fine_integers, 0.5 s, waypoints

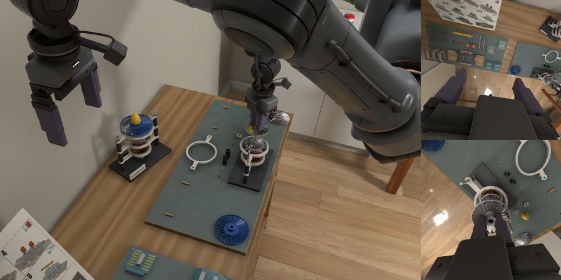R 327 -193 224, 0 1 -100, 85 -53 0, 20. L 541 374 625, 0 0 -100, 0 -100 0, 94. Base. Camera 180 779 1042, 22 -70 -68, -95 -32 3
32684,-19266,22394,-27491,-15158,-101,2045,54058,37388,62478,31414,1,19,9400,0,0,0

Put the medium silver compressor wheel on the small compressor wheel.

32673,-19280,18199,-27488,-15157,-104,46,54049,37393,62527,31411,-2,17,9400,-38,-3,0
